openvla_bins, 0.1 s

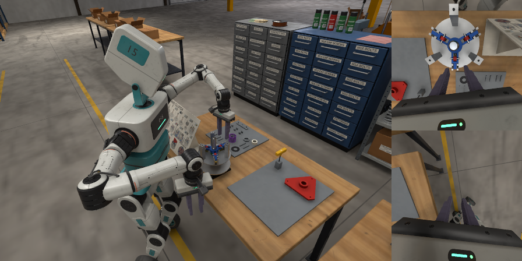R 0 311 904, 5 83 56, -96 19 -20, 30. L 163 26 1364, 5 83 55, -66 -38 64, 46. Base. Camera 1789, -5 -83 -56

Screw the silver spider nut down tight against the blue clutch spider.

128 128 128 128 128 128 60 141 127 144 128 108 115 97 128 128 128
